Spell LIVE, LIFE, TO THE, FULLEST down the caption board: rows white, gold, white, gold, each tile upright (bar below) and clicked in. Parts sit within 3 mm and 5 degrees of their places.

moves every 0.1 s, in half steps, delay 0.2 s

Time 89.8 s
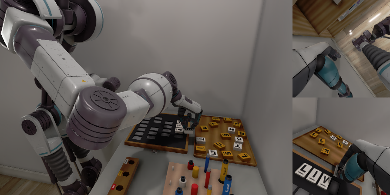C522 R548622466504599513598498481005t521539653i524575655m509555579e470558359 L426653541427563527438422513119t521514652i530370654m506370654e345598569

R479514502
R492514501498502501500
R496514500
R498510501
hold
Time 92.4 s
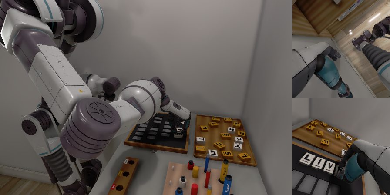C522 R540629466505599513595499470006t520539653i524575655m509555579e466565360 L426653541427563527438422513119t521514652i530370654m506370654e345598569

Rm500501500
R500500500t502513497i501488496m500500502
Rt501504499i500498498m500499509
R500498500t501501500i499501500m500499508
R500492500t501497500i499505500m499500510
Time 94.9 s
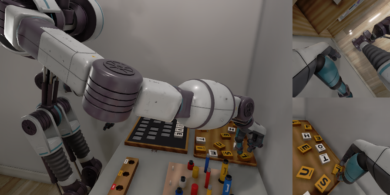C522 R600627426497600509597500526012t521535653i523582655m508554593e480541360 L426653541427563527438422513119t521514652i530370654m506370654e345598569

hold
hold
R503506507
R506512510501500502500
R506516510
R504514505
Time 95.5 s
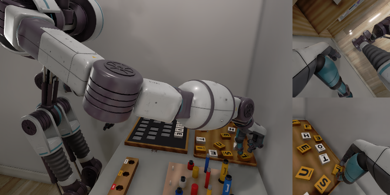C522 R601628427497600509597500526012t521535653i523582655m508554593e480541360 L426653541427563527438422513119t521514652i530370654m506370654e345598569

R501512502
R500510500
hold
hold
Rt500502500i500498500
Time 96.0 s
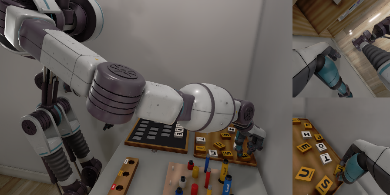C522 R602631428497599510597501526012t521535653i523582655m508554593e481543363 L426653541427563527438422513119t521514652i530370654m506370654e345598569

Rt500505500i500495500
Rt500508500i501491500
Rt500505500i501494500
Rt500505500i501494500
Rt500504499i500495499
Rt501510497i502489497m500500497
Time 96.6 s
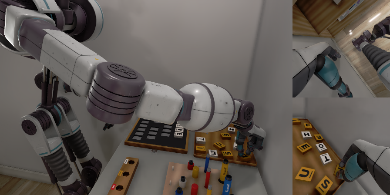C522 R602631428497599510597500526005t521540654i524576656m508554593e482543363 L426653541427563527438422513119t521514652i530370654m506370654e345598569

Rt502516495i503484494m500499496
Rt502518494i503483493m500500496
Rm500500496
Rm500500496
Ri502482494m500500496
R499504498
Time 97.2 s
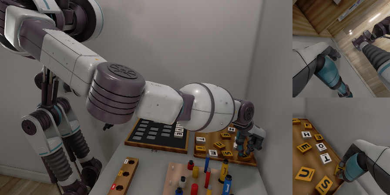C522 R602631428497599510597501526005t521540654i524576655m508554588e481543363 L426653541427563527438422513119t521514652i530370654m506370654e345598569

R499502498m500500496
R499496498
R500488500m500500496
R500474500e502480493
R499468503500498500500m500501498
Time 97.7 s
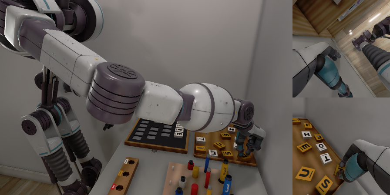C522 R601631428497599510597501526005t521540653i524576655m509554582e481543363 L426653541427563527438422513119t521514652i530370654m506370654e345598569

R491470510499490498500
R477482524497478499500
R462486540497462497500
R448488554497446497500
R435494566497432497500
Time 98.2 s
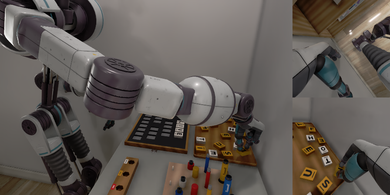C522 R599624430497600508594500534005t521540653i524576655m509555579e481539360 L426653541427563527438422513119t521514652i530370654m506370654e345598569

R428496575497422497500
R422500582496418500500e510518520
R422502582496416501500e519516531
R425498583496416501500e527516541
R422500582497418503500e532516550
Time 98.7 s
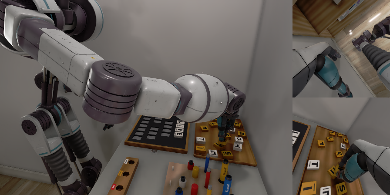C522 R582623448497600502556500583005t521540653i524576655m509555579e480542361 L426653541427563527438422513119t521514652i530370654m506370654e345598569

R420502582496418506500e538512560
R422500582496418506500e544506569
R423500583494418507500e547504578
R422504582495418508500e549504588
R420502582495416510500e550500596
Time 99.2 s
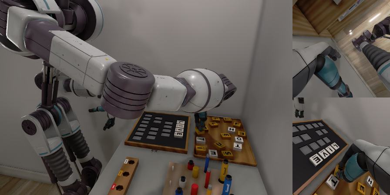C522 R561622469497600496483504599005t521540653i524576655m509555579e489545374 L427653541427563527438422513119t521514652i530370654m506370654e345598569

R424500581495418510500e548498602
R429502577493424509500e542500602
R436502568493434509500e533500597
R448502554495446508500e525498582
R462504540497458508500e517500566
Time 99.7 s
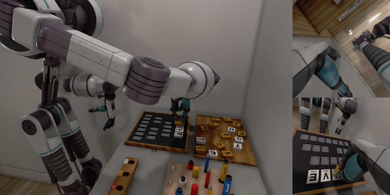C522 R541623490496599489421504561005t521540653i524576655m509555579e500545397 L426653541427563527438422513119t521514652i530370654m506370654e345598569

R474510527498474505500e509504546
R485512517499486503500
R493512505499494503500
R498512501
R500508500
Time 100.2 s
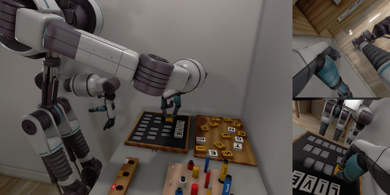C522 R531624500496599485405501531005t521540653i524576655m509555579e504546412 L427653541427563527438422513119t521514652i530370654m506370654e345598569

hold
hold
hold
R500502500500496500500
R500504500500492500500
R500506500
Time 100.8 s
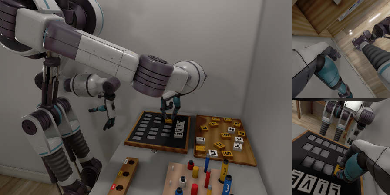C522 R531626500495599485405500530005t521540653i524576655m509555579e504547413 L426653541427563527438422513119t521514652i530370654m506370654e345598569

R500508500
R500510500
R500512500
R500514500
R500518500
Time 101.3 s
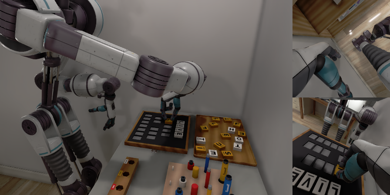C522 R531628500496599485404500527005t521540653i524576655m509555579e504548415 L426653541427563527438422513119t521514652i530370654m506370654e345598569

R500524500
R500530500
R502532499
R502528499
R502520499
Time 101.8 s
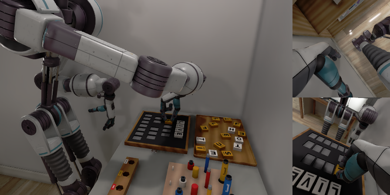C522 R531629500496599485404500527006t522539653i524576655m509555579e504548415 L426653541427563527438422513119t521514652i530370654m506370654e345598569

R502512499
R502504499e503494497
R502498499
R502498499
hold
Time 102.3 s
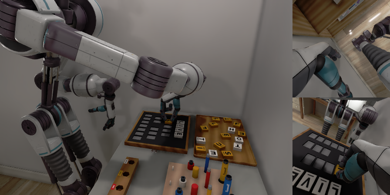C522 R531629500496599485404500527006t522539653i524576655m509555579e504548415 L426653541427563527438422513119t521514652i530370654m506370654e345598569

hold
hold
Rt502516495i503484495
R500500500t501508497i502492497m500500502
Rt500499499i500501499m500499509
Rt499499500i499501500m500499508
